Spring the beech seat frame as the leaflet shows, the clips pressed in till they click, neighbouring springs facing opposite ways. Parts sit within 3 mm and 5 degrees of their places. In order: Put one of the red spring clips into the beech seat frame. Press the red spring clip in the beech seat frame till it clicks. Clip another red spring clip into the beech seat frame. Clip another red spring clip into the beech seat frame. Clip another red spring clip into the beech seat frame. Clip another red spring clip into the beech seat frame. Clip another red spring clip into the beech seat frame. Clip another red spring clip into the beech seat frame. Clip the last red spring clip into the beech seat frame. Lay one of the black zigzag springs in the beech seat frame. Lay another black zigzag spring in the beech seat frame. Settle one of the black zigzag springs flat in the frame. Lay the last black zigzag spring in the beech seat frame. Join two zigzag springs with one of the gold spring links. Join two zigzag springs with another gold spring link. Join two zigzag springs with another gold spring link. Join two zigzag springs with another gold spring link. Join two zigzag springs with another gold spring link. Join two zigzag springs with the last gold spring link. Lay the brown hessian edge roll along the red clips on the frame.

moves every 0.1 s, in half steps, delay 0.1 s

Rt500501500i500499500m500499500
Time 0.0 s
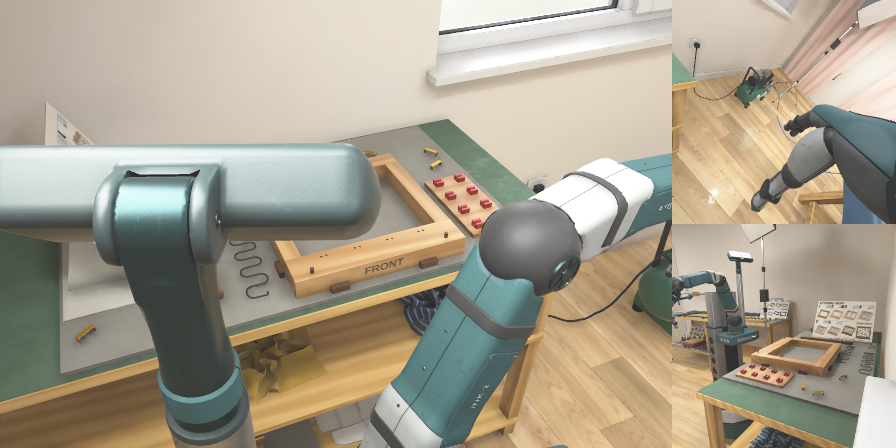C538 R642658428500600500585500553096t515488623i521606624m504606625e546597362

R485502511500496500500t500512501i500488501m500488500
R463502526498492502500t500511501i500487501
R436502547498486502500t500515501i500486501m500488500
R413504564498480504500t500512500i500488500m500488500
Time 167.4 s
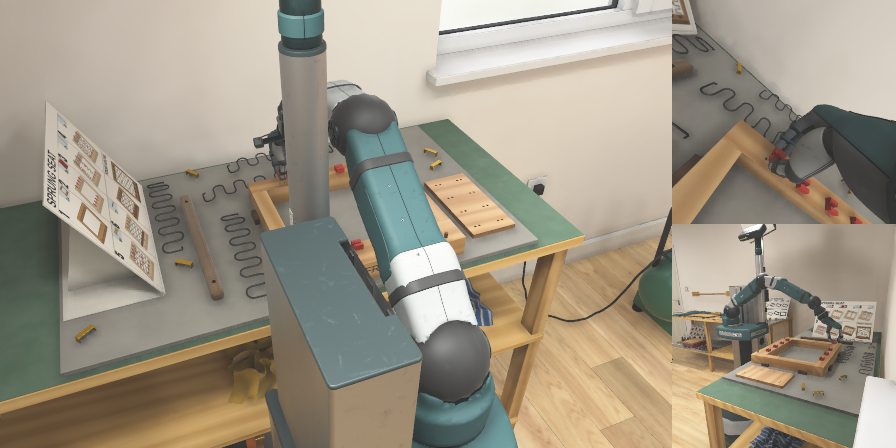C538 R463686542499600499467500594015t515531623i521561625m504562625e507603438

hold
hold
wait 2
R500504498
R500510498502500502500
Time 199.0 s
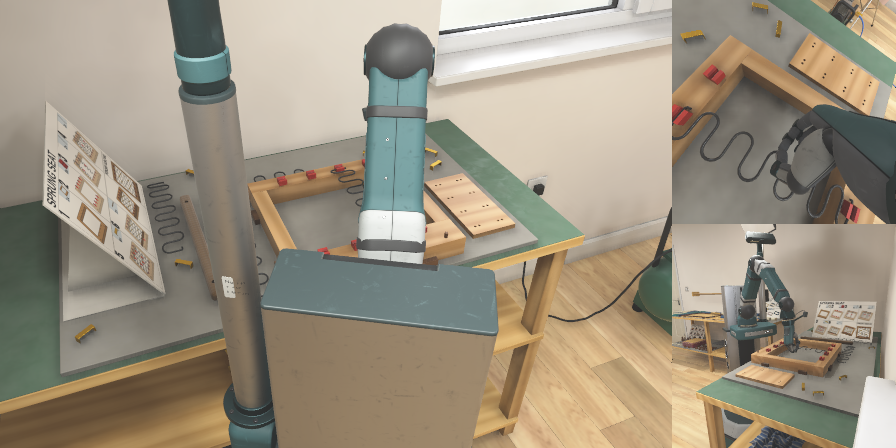C538 R517691523442581499579557523000t519538606i520551608m506544567e519579443

Rt500501500i500499499m500500499
Rt500499500i500501500
Rt500496500i500503500
Rt500494500i500505500
Rt500492502i499512500m500499504
Rt499496501i498510500m500500506
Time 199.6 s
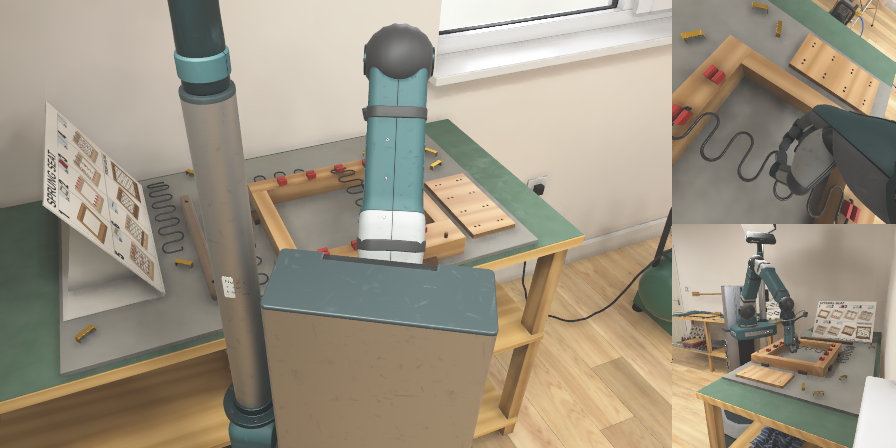C538 R517691523442581499579557523000t519535606i520554608m506544566e519579443

Ri498506500m500500506
Rm500500504
Rm500500503
hold
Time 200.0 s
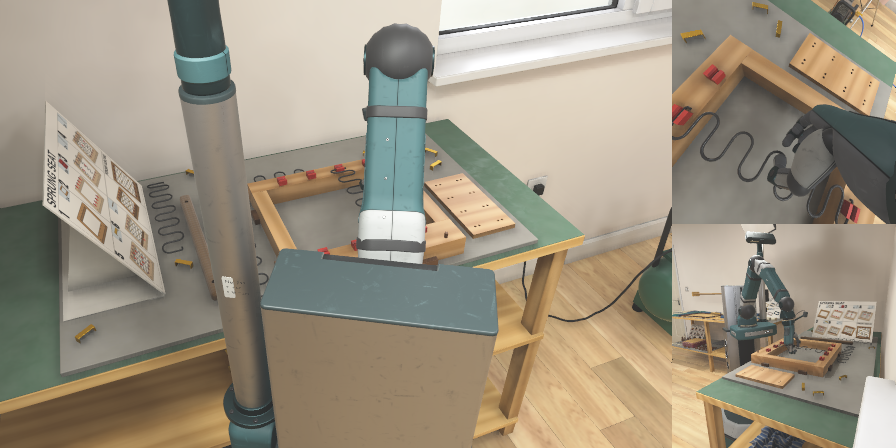C538 R517691523442581499579557523008t518531607i518563608m506543573e519579443

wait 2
R506492500500502500500
R510482500
R510472500500502500500
R506466500
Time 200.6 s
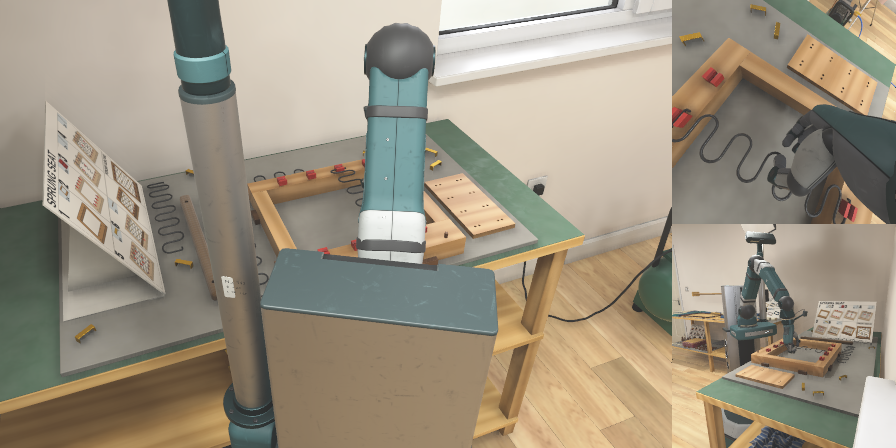C538 R518690523442581500579557523008t518531607i518563608m507544574e519579442

R502466500
R500472500
R500482500
hold
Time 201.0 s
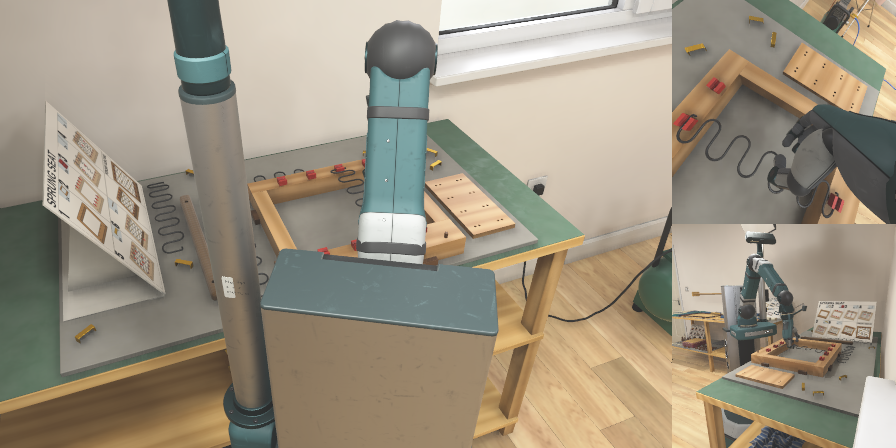C538 R518683523442581500579557522008t518531607i518563608m507544574e519577439

hold
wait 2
Rt500499501i500501502
Rt500493508i498510510
Rt501479517i497525517
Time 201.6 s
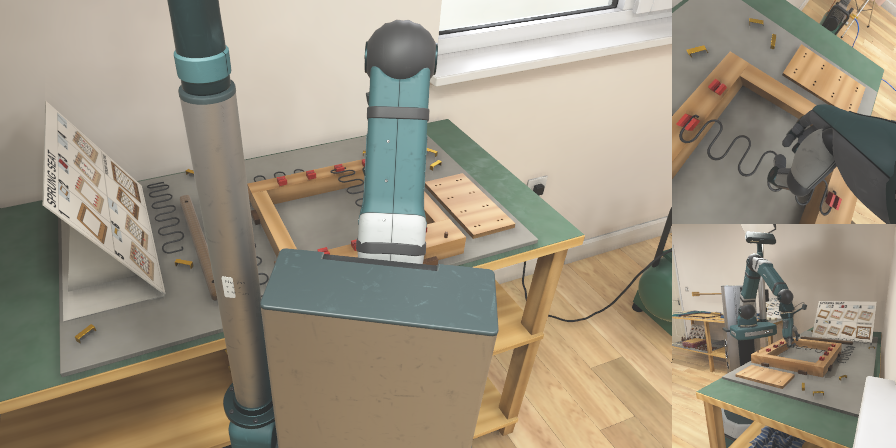C538 R518682522442581500579557522008t518530607i518563609m507544574e519577438

Rt499465516i497535514
Rt498466509i500529506
Rt498477501
Rt498489498i501507498
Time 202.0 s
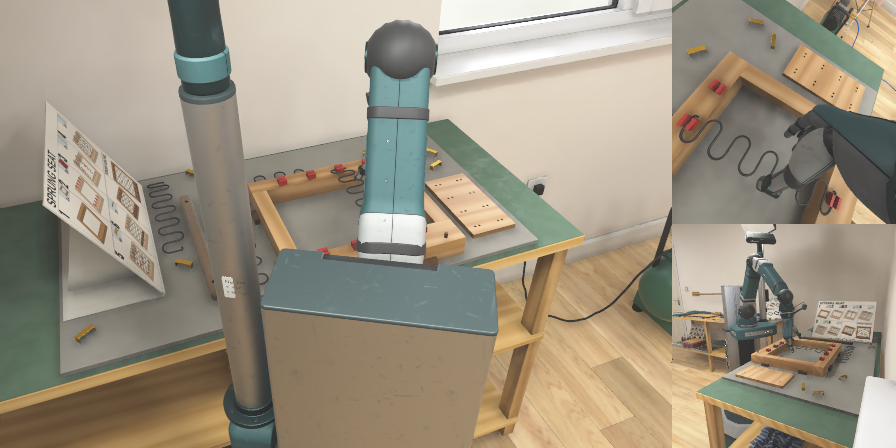C538 R518682522442581500579557522057t517499625i514598626m506544574e519577438

hold
hold
hold
R488480501502496500500t500511501i500488501
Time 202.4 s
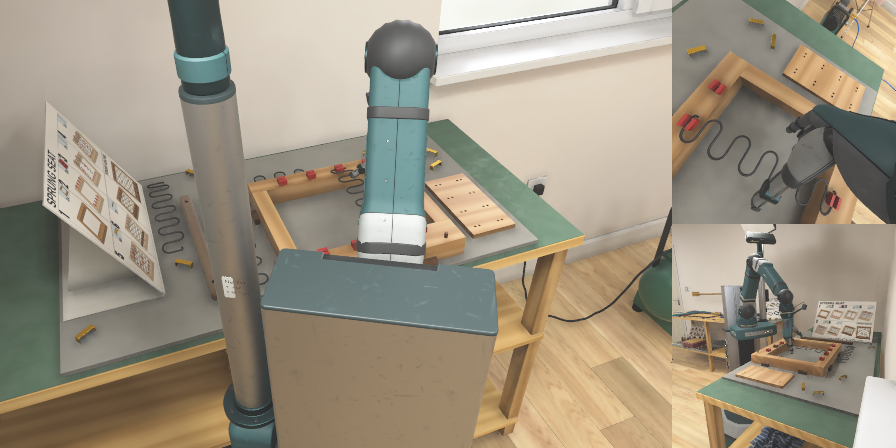C538 R518682522442581500579557522071t515488623i515605624m506544574e519577438

R472464501504488500500
R434470501510472498500t500515501i500487501
R396488501514456495500t500512500i500496500
R372498502516448495500t500507501i500493501m500500499
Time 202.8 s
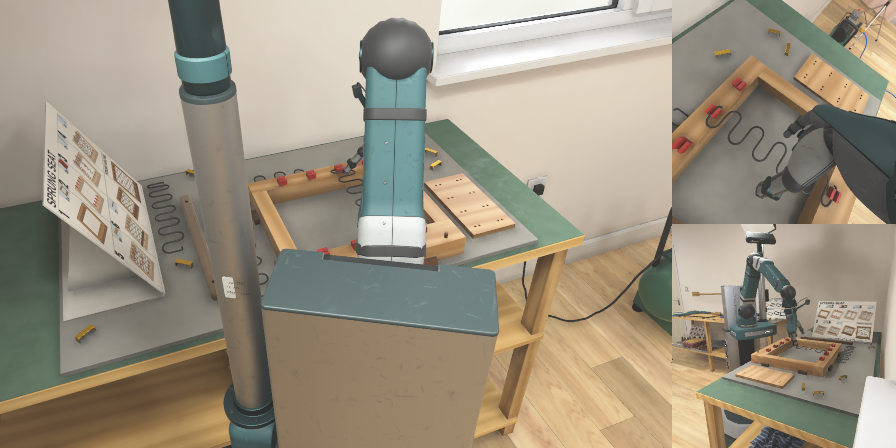C538 R509678523443582496576554535051t515501624i515591625m506544574e517575435

R366498503516446495500t500504500i500496500m499500500
R364498501518446495500t500502500
R362500501520446495500t500499500i500502500m500500501
R360500501520446497500t500510500i500490500m500500499
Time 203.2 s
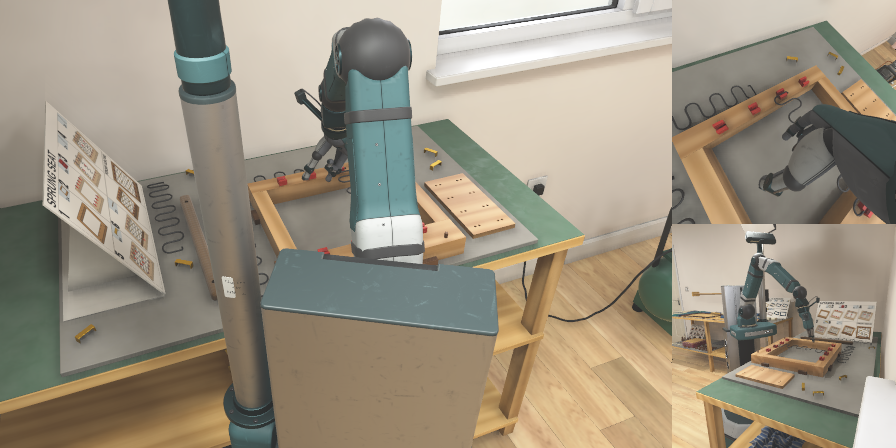C538 R484677523450585485558546567043t515507625i515587626m506544574e509575434

R360498501520448497500t500501500i500499500m501500500
R360498499520450497500t500508500i500492500m500500499
R360500497520450497500t500496499i500504499m500500501
R360500497522450497500
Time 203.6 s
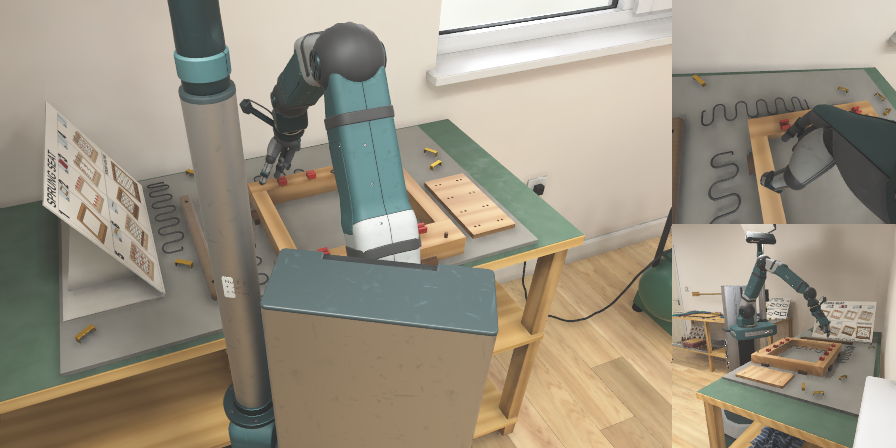C538 R457677523459589480530534589036t515512625i515582626m506544574e501576435

R360500497522452499500
R360504497522454499500i500502500
R362510495522456499500t500499500
R368526495522458499500
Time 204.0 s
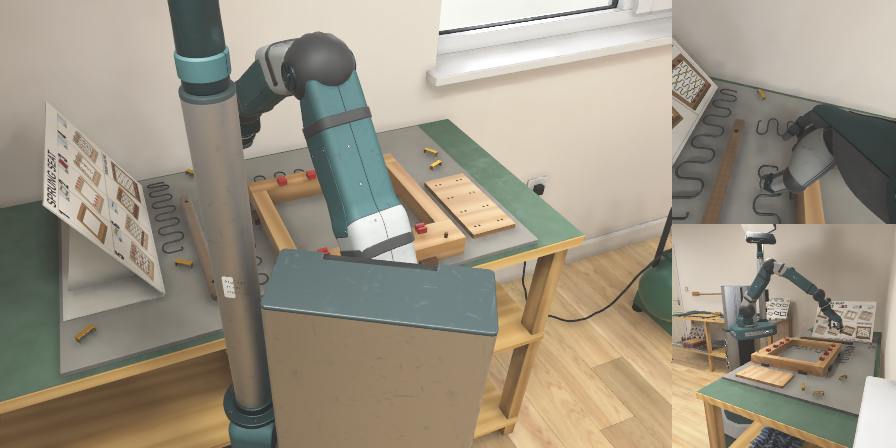C538 R430678523468593481498519598042t515508624i515586625m506544575e491580438

R374544494522462499500
R384556496520466501500
R398558497518472501500
R422546496514478501500
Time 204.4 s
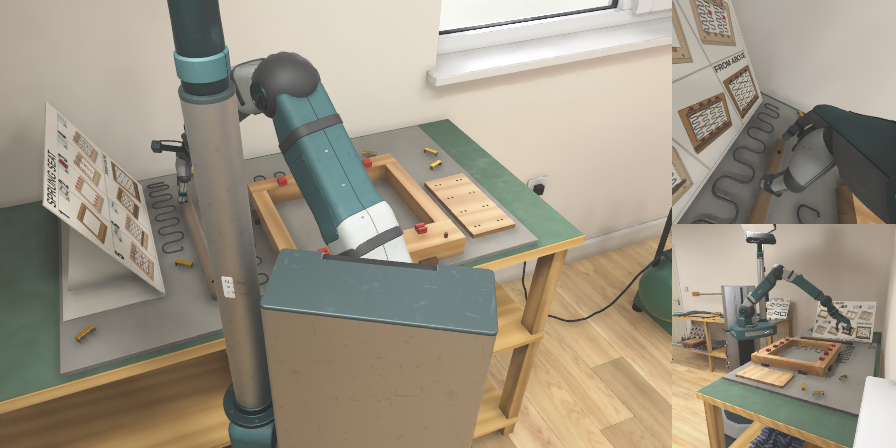C538 R406687523474596487473506596042t515508624i515586625m506544575e479589443

R444534497510484502500
R470518497506492502500
hold
hold
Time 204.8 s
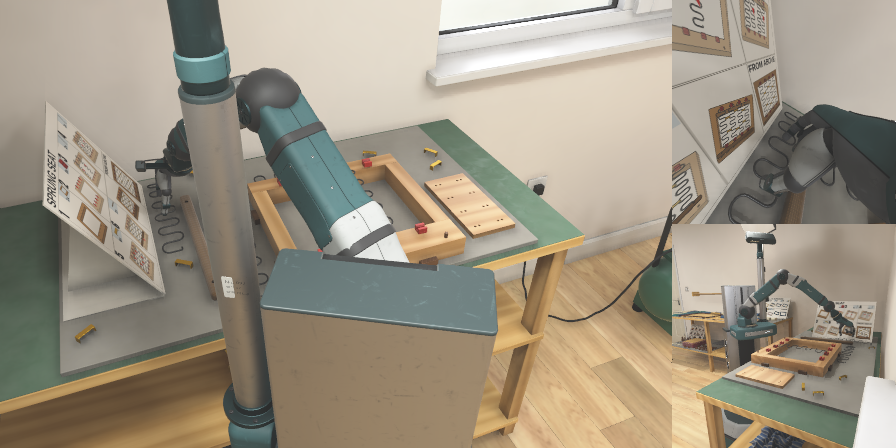C538 R396693523475596490464500593042t515508624i515586625m506544575e472596446

hold
hold
R500518502
R502536502
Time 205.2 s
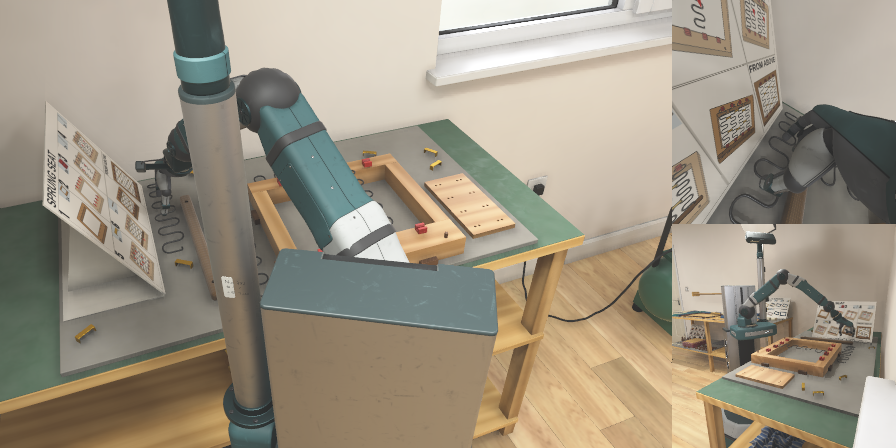C538 R396693522475596490464500593042t515508624i515586625m506544575e472596446

R502546502
R502538500
R502522500
hold
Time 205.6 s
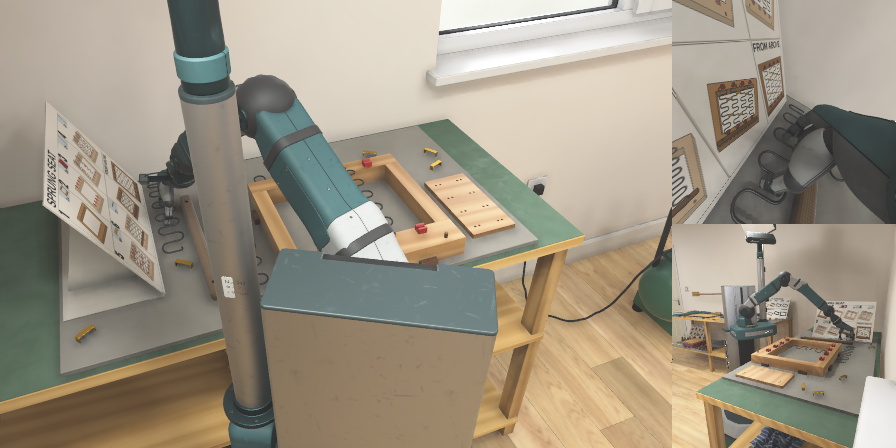C538 R396702523475596490464500593042t515508624i515586625m506544575e470600448

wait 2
Rt500506500i500495500
hold
Ri500495500
Rt500504500i500495500
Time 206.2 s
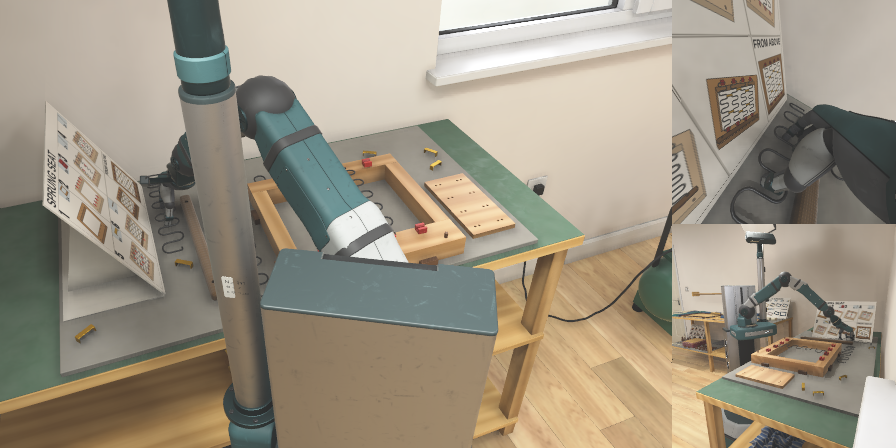C538 R396702523475596490464500593037t515511624i515582625m506544575e470600448

Rt500504500
Rt500501500i500498500m500500499
Rt500501500m500500498
Rt500502500i500497500m500500497
R500490500t500503500m500500497
R500474500
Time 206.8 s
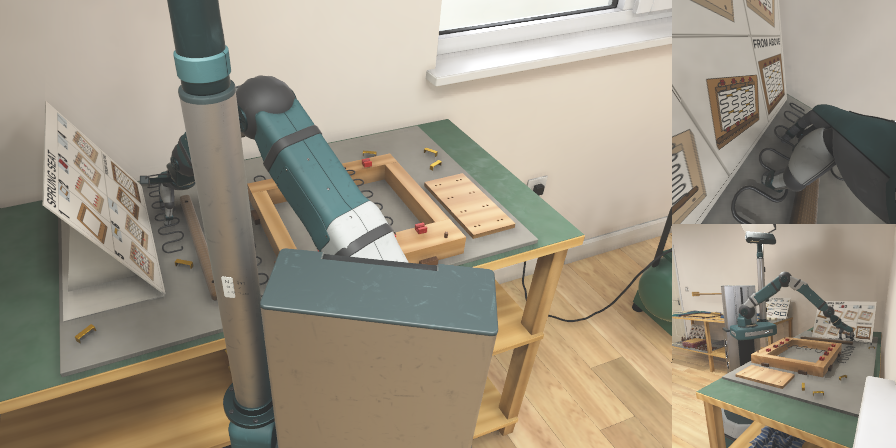C538 R396702523475596490464500593034t515513624i515580625m506544572e470600448

R510454498500498498500
R528440493502498496500m500500499
R548430490504498496500
R565426485504498494500
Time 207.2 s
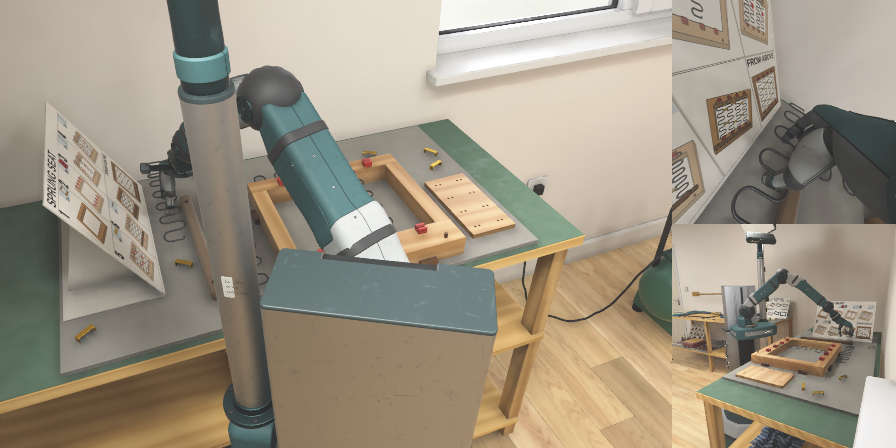C538 R400692522476597491463500593034t515513624i515579625m506544571e473595446

R579432482504498492500
R589444480503498490500
R597464477503498490500
R603484479505498488500
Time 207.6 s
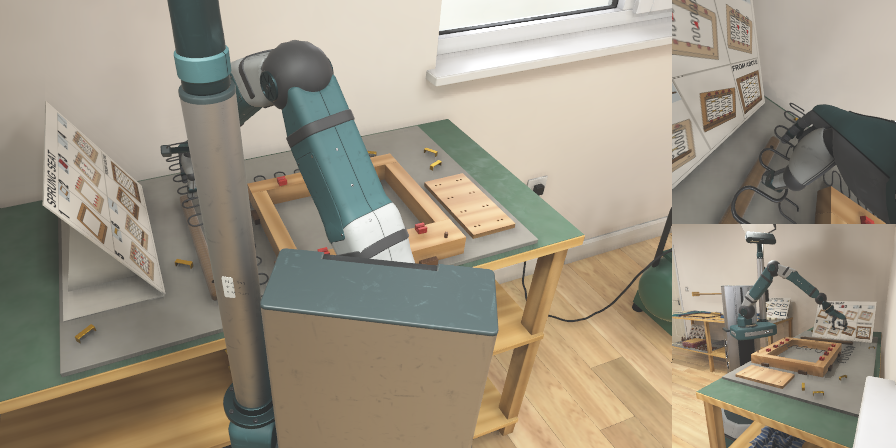C538 R416679518481598494462499592034t515513624i515579625m506544570e484583437

R607496479505498488500
R609500477503498488500
R609500477503500488500
R609500479503500488500
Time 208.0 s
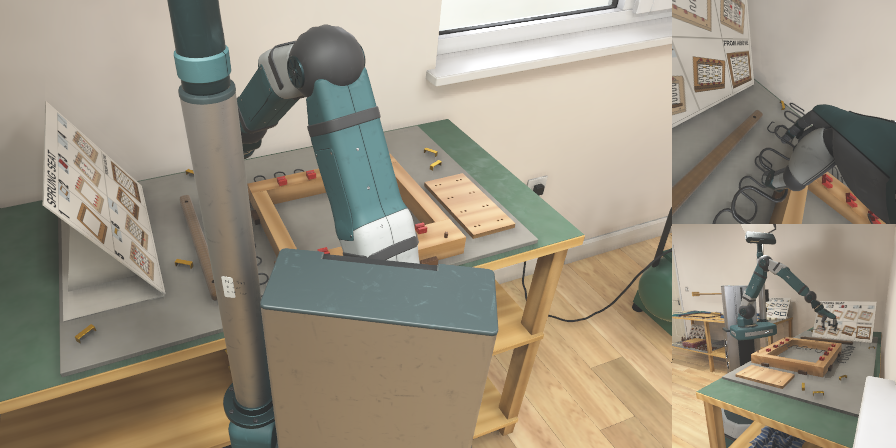C538 R438678513489599498461498592034t515513624i515579625m506544570e494575430

R609502479503502488500
R609506479503502488500
R607512479501504488500
R603518481501504488500
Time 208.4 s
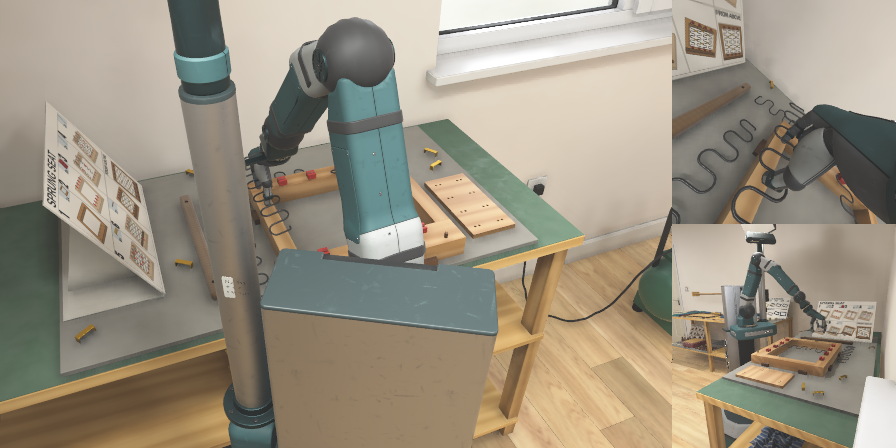C538 R459679509497600501462498592034t515513624i515579625m506544570e503571422

R589522484501504488500
R569520487
R546514492500502494500
R524506499
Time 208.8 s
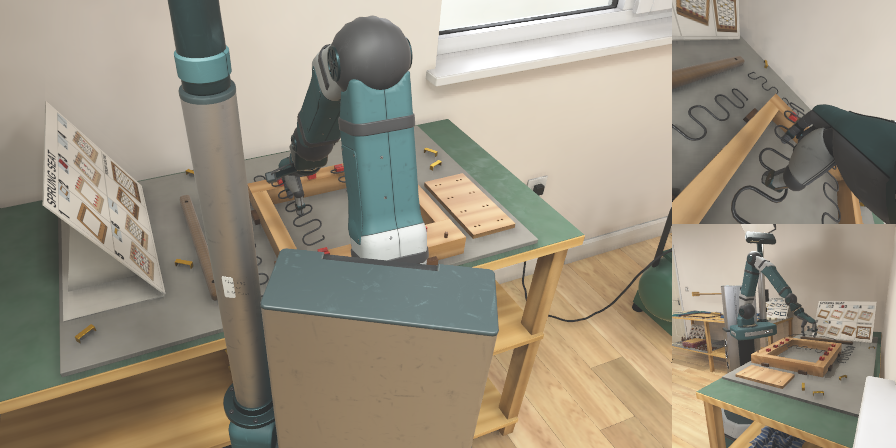C538 R475683505503600502464500593034t515513624i515579625m506544570e507569419

hold
hold
hold
hold
hold
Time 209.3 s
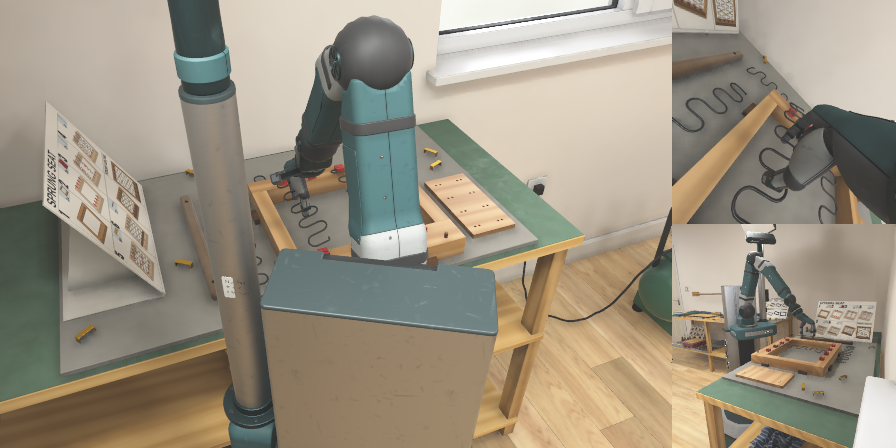C538 R477683505504600501464500593034t515513624i515579625m506544570e508569419

R504510498
R508520496502502500500
R508522498
R504518498
R500516500
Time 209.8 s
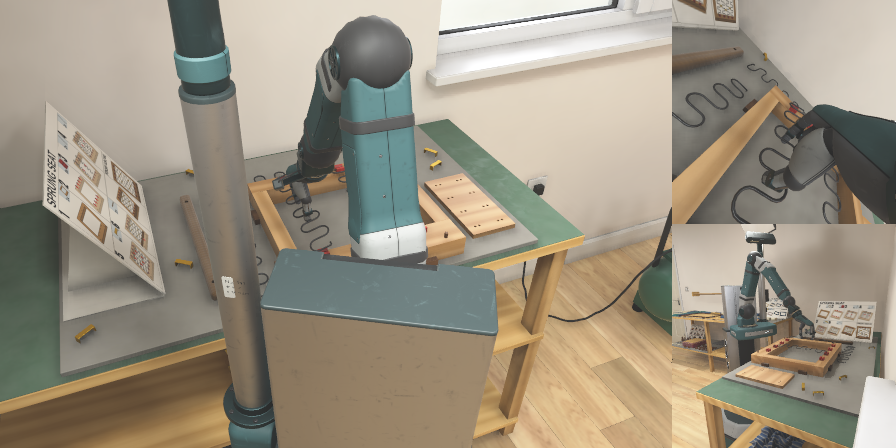C538 R478686505504600502465499594034t515513624i515579625m506544570e507569420

R500514500
R500510500
hold
hold
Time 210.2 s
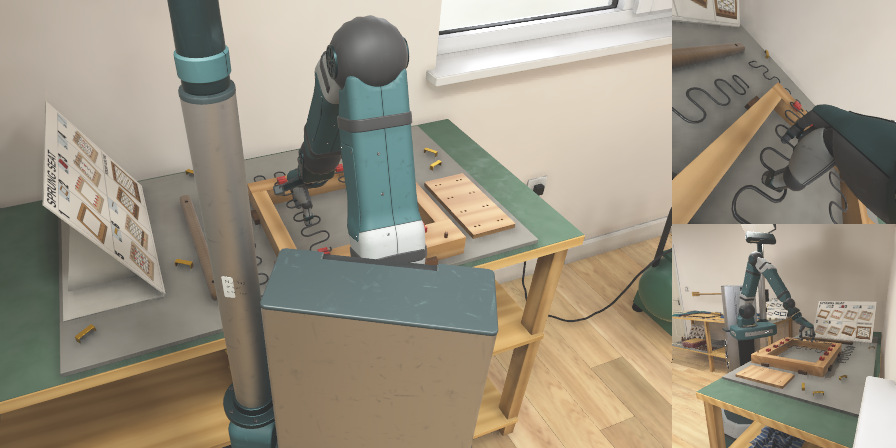C538 R478689505504600502465499594033t515513624i515579625m506544570e507570423

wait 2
Ri500498500
Rt500501500i500499500
Rt500499500i500501500
Rt500496500i500503500
Rt500495500i500505500
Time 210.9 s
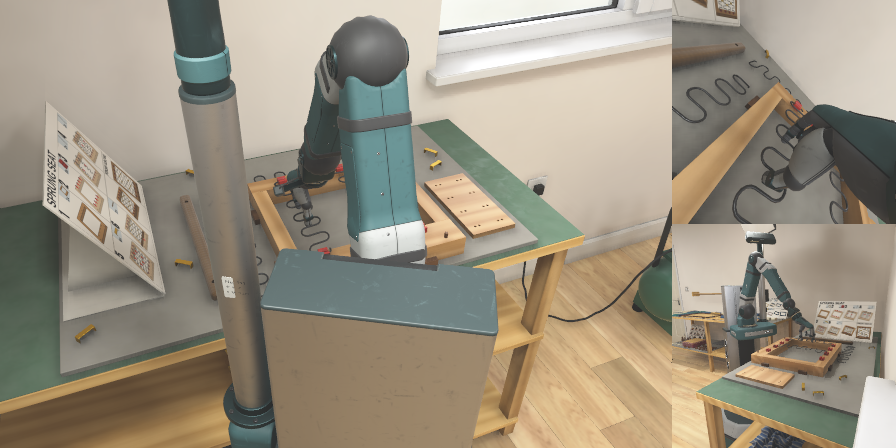C538 R478689505504600502465499594034t515513624i515580625m506544570e507570423

hold
Rt500498500m500500501
Rm500500503
R500498500
R500490500m500500503
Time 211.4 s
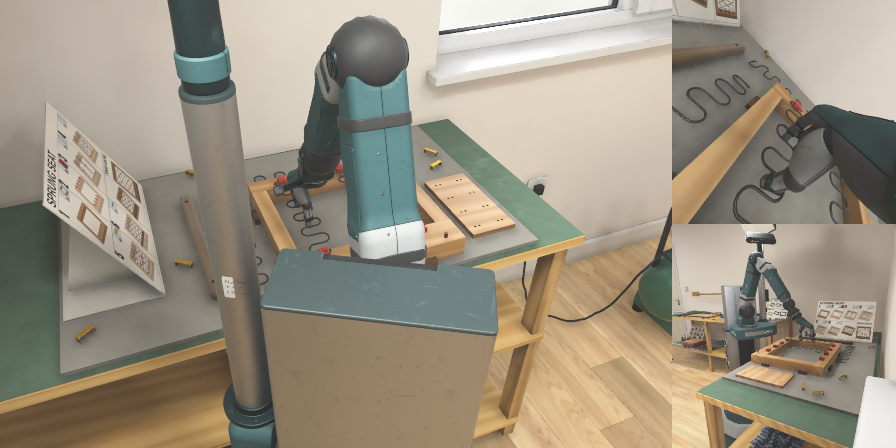C538 R478689505504600502465499594041t515509624i515585625m506544572e507570423

R500480500
R500470500
R500464500500500500500
R500464500
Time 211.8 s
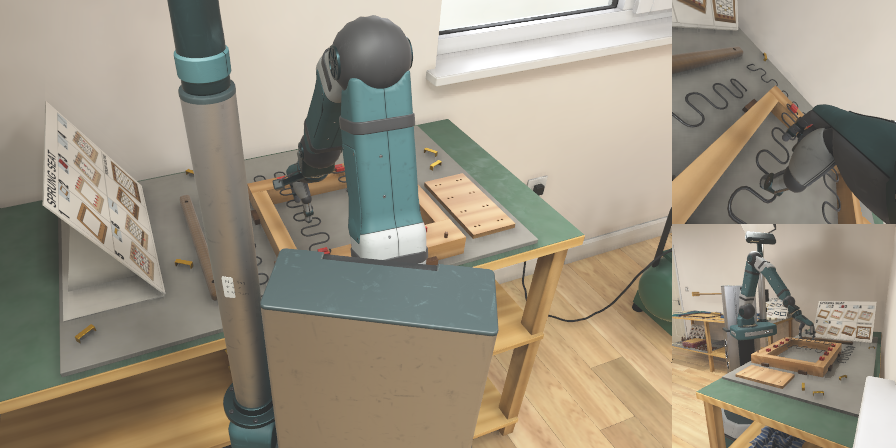C538 R478685505504600502465499594041t515508624i515585625m506544574e508569420

R500470498
R500484500
R500494500
hold
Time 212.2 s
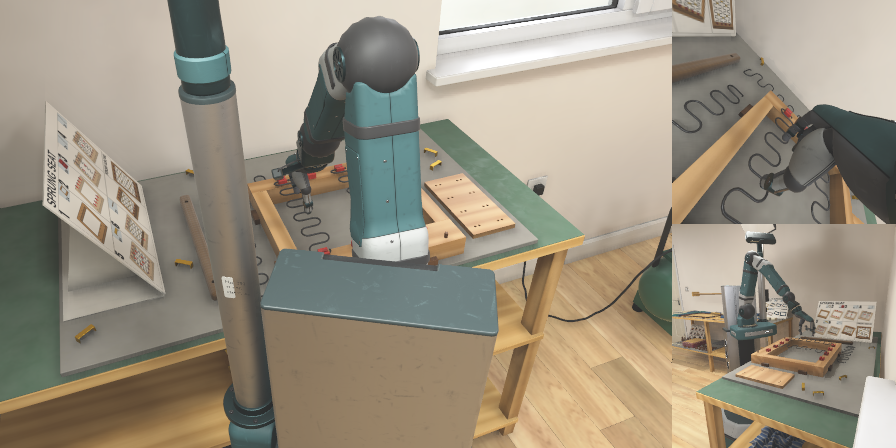C538 R478680505504600502465499594041t515508624i515585625m506544574e509568415

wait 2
Ri500501500
Rt500495501i500506501
Rt500488500i500513500
Rt500482499i500515499
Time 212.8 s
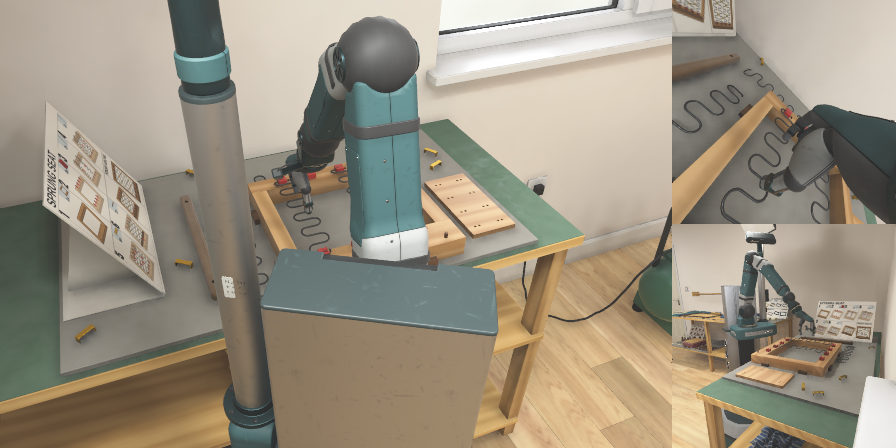C538 R478680505504600502465499594045t515506625i515589626m506544574e509568415

Rt500484498i500515497
hold
hold
hold
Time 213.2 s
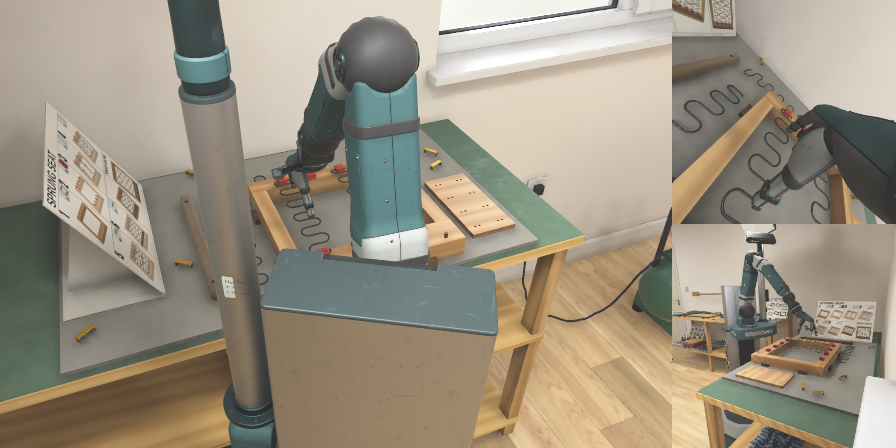C538 R478680505504600502465499594071t515488623i515605624m506544574e509568415

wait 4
R487500525t500508501i500492502
R474500549t500516501i500481498
R463502566498500502500t500515500i500482497
R461500568t500512495i500486490
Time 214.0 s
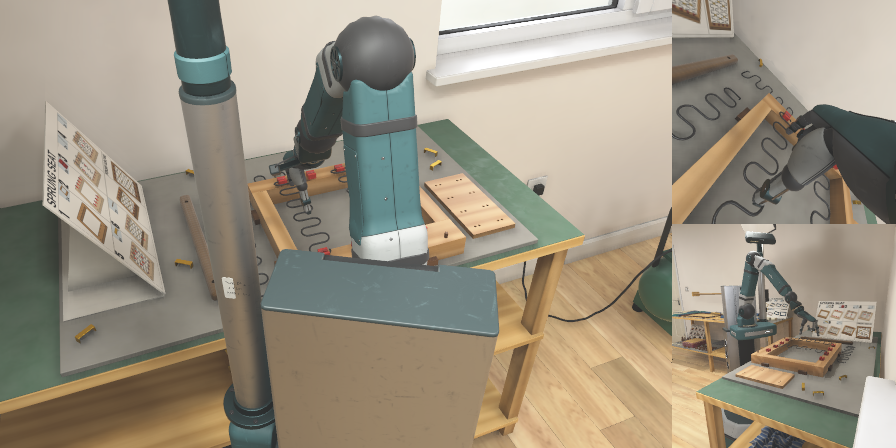C538 R476680509504600502465500594061t515495624i515597625m506544574e507569419

R461498570500500502500t500511488i501488485
R462500572t501511484i502489487
R462502572500500502500t501510486i502490492
R462500572t501512492i501491498
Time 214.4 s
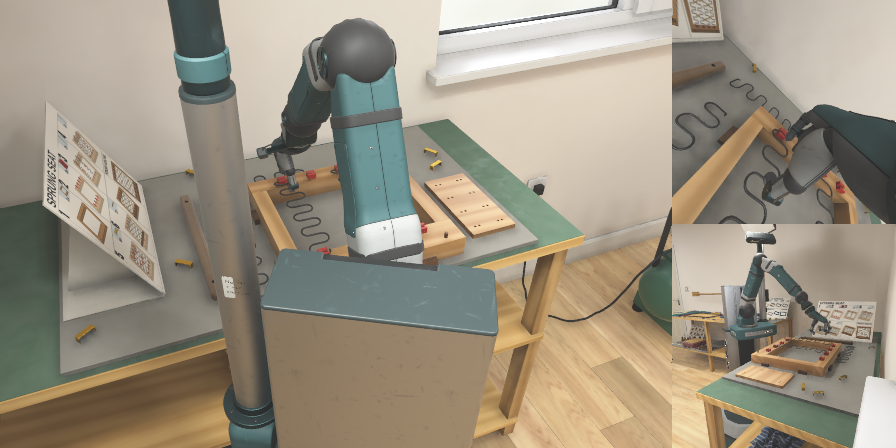C538 R468680524502600500465500594034t516512614i516577610m506544574e503574431

R461500570500500502500t501511497i501488500
R462500572t501512499i500495500
R462504572500502504500i501495500
R461508570
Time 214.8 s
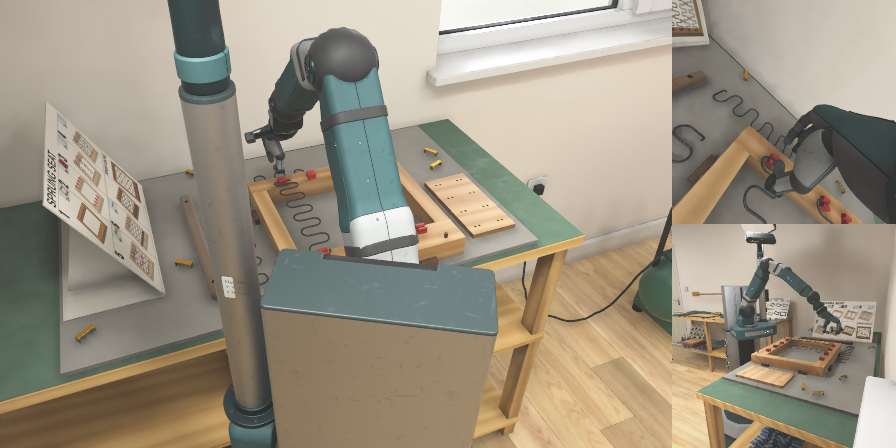C538 R460680538502600500465501594015t517525606i517566608m506544574e498581442

R463520566t500501500i500499500
R465532564502500502500t500497499i501495498m500500499
R469548558t500499500i500499500m500500501
R472554549502502502500t500502499i500496499m500500499
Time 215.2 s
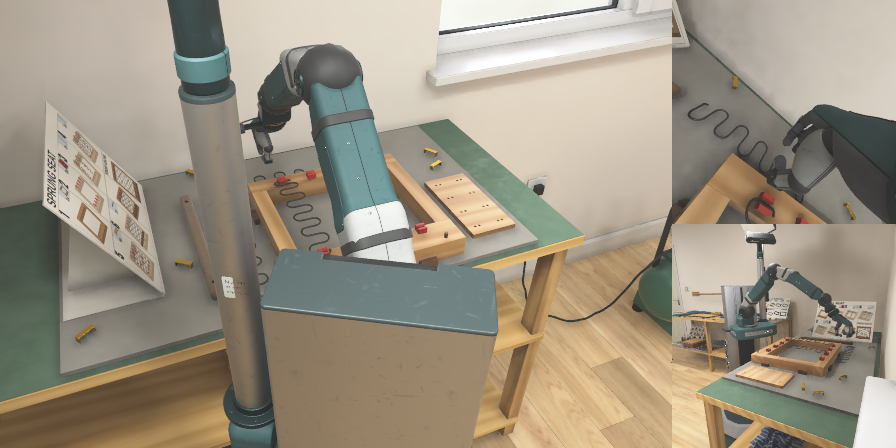C538 R452684552500600499465501594010t517529606i518564608m506544574e493591453

R478552539500502502500t501509497i501493497m500500497
R484542531t500501500i500499500m500501500
R491526518t500500501i499503501m500500501
Ri499505502
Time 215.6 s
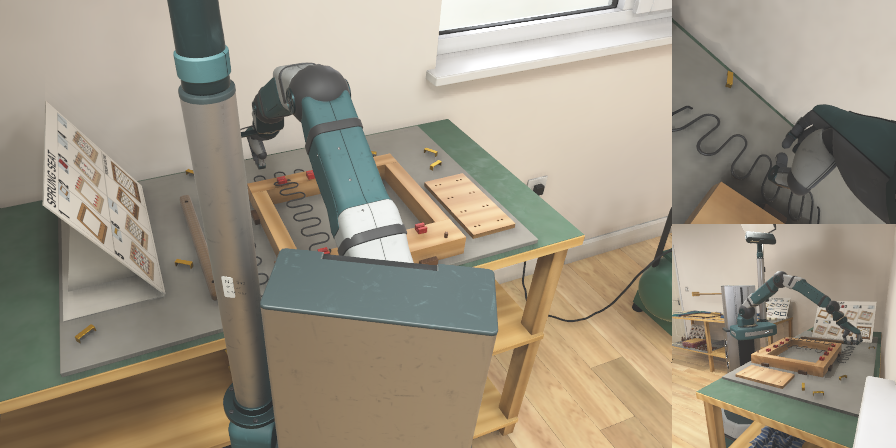C538 R447694561499600498466501594003t518533604i519558606m506544572e490602462

hold
hold
hold
hold
hold
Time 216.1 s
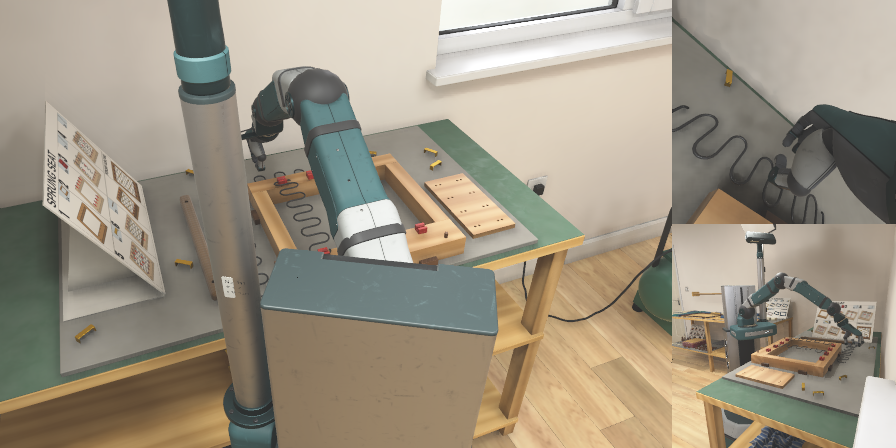C538 R447695562499600499466500594007t517531606i518563607m506544574e489603463

R500518500
R498536500
R498544500
R500536500
R500522500
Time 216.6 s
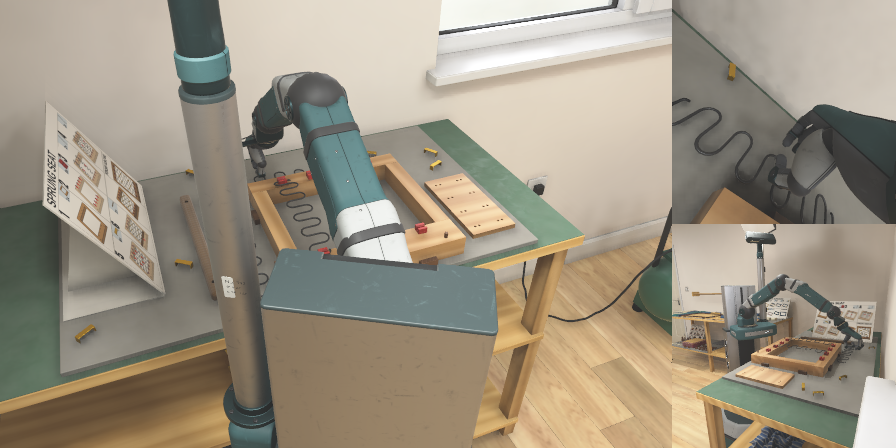C538 R447701562499600499466501594007t517531606i518563607m506544574e489606464

hold
R500500500
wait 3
Rt500505500i500495500
hold
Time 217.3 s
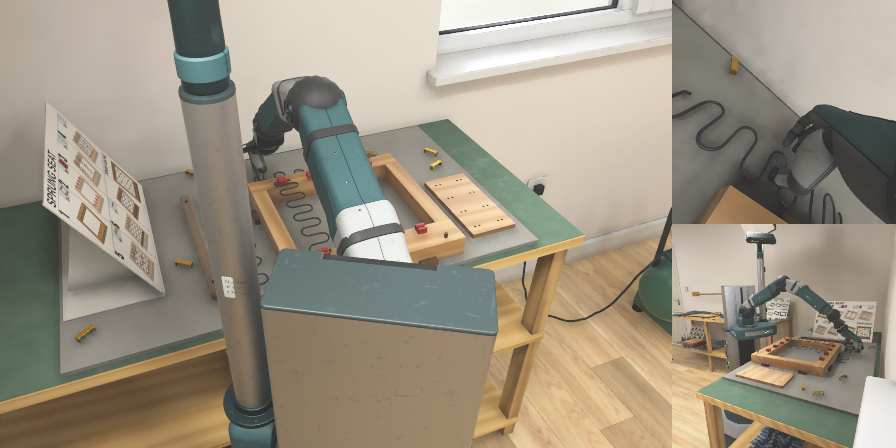C538 R447704562499600499466500594007t517531606i518563607m506544574e488607465

hold
Ri500495500
Ri500495500
Rt500496500
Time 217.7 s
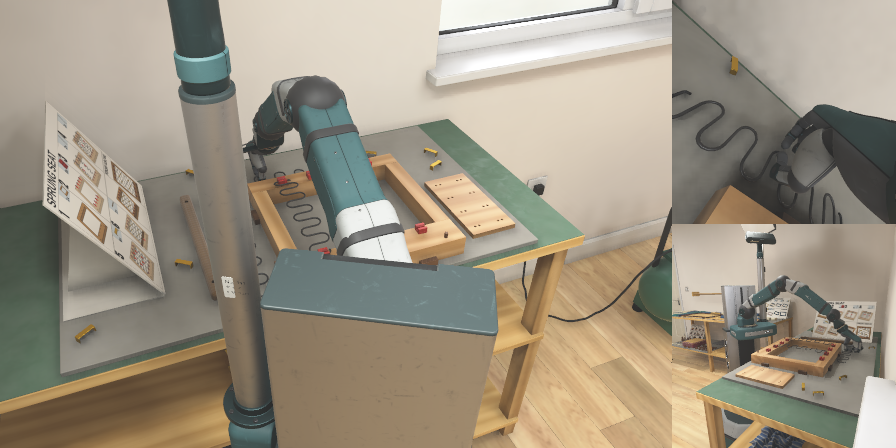C538 R447704562499600499466500594000t517536606i518558608m506543574e488607465

Ri501495500
Rt500500499i500499499
Rt501507498i501495497m500500498
Rt500504500i500498500m500500501
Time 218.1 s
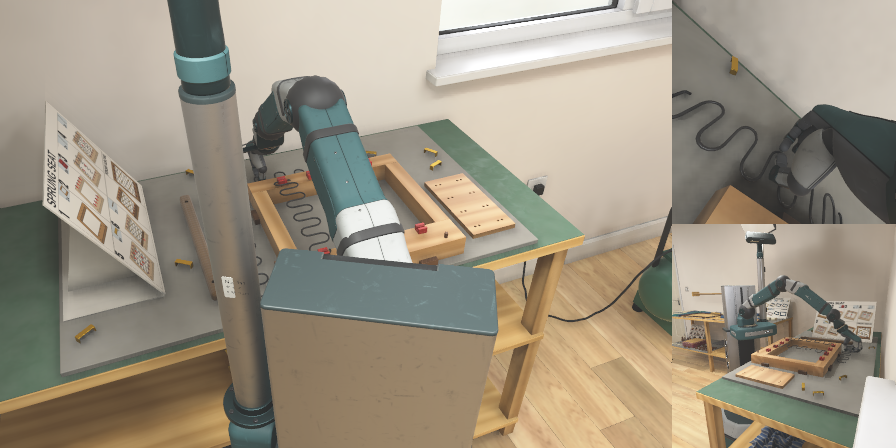C538 R447704562499600499466500594000t517533606i519553608m506543574e488607465

Rt500504501m500500501
Rt500502499i500498499m500500501
Rt501508496i501493495m500500497
Rt501508495i502492494
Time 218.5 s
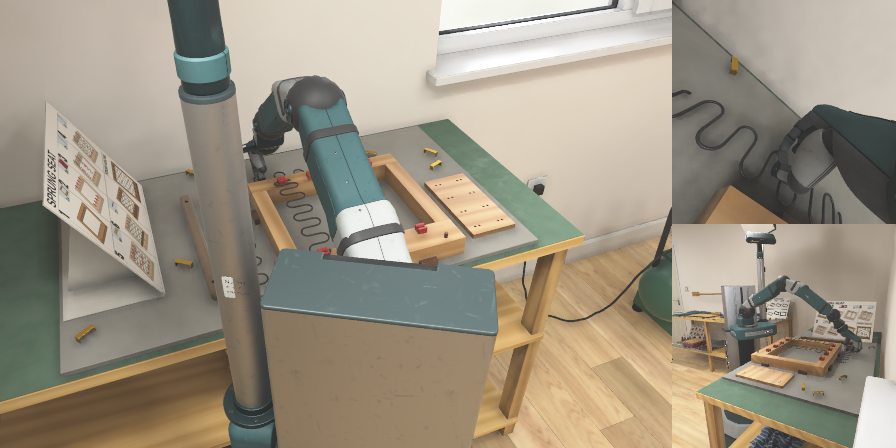C538 R447704562499600499466500594000t517537606i519552608m506543574e488607465

Rt501504497i501496497m500500497
Rm500500497
R500492500m500500497
R500478500m500500497
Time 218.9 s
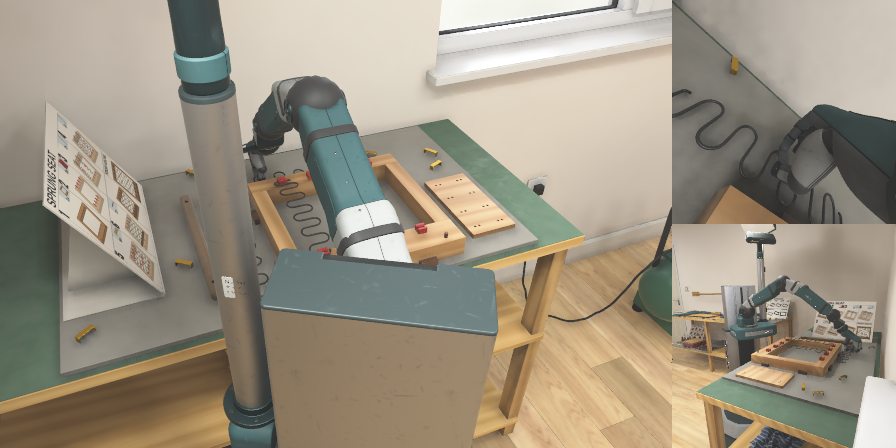C538 R447704562499600499466500594000t518537605i519552607m506543570e488607465

R500462500
R502448500m500500497
R502446500
R500452500500500500500
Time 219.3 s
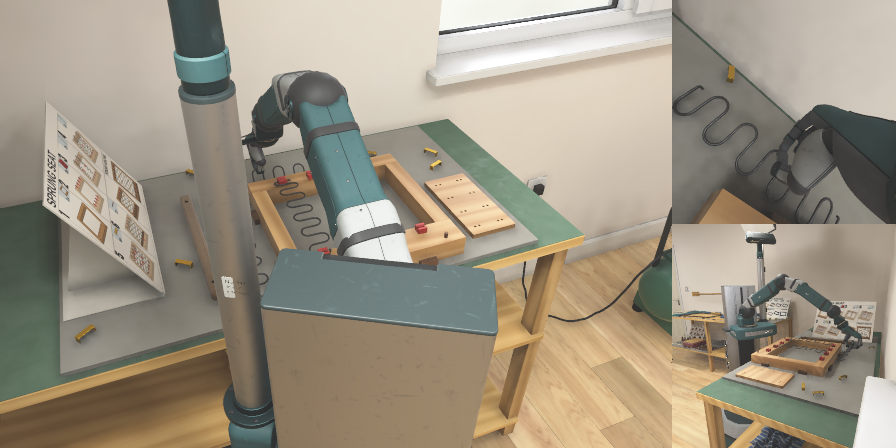C538 R447697562499600499466500594000t518537606i519551607m507543567e489604463

R500466500t500506497i501495498m500501497
hold
hold
R500500500
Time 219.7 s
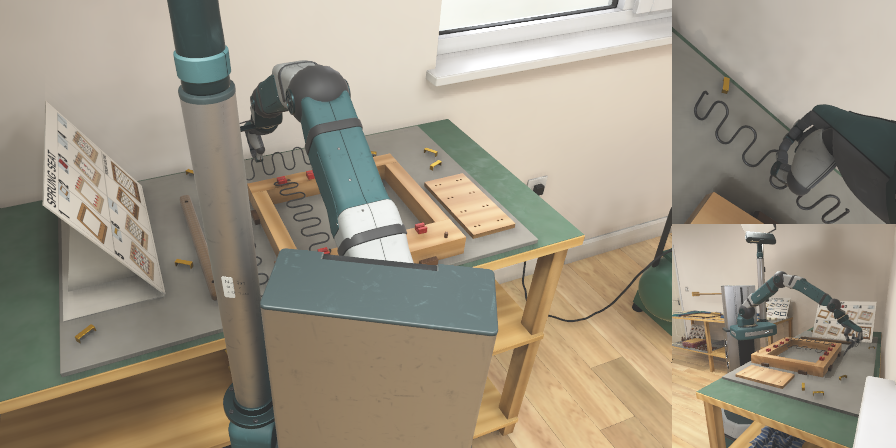C538 R447690562499600499466500594000t518537606i520551607m507544564e490601461

hold
hold
hold
R510476496500496496500
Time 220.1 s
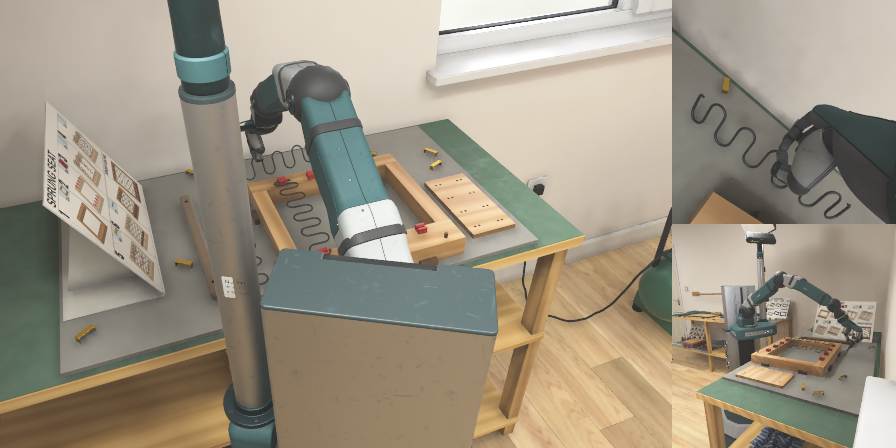C538 R447690562499600499466500594000t518537606i520551607m507544563e490601461

R522448493498490490500
R535416488495484484500t501507497i501494497m500501500
R543398486495480480500
R547386484493478478500t501508496i501493496
